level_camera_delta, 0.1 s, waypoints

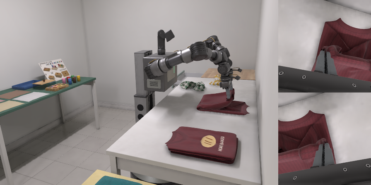R 618 529 1586, 19 98 -9, -45 1 -90, 3. L 716 529 1796, 19 98 -9, -41 -1 -91, 4. Base. Camera 1495, -1 28 96, 100 5 0

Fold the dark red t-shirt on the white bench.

R513514494498501495499 L513512493502502502498 B500500500
